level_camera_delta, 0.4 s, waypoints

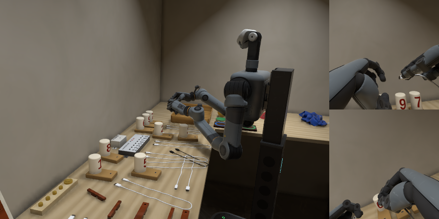R 63 391 1653, -70 43 -56, -68 -19 70, 0, tips 18 41 123, 24 51 124, 6 55 125, -13 42 57. L 54 423 1587, -48 50 72, 72 69 0, 14, tips 17 -25 108, 26 -67 109, 6 -44 74, -13 -40 67. Base. Camera 607, 1 26 97, 100 -3 0

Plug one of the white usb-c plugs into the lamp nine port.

R499470551523484527500t503530484i499485492m500483491r500499500 L480534511467525496501t500500500i500500500m500500500r500500500 B500500500
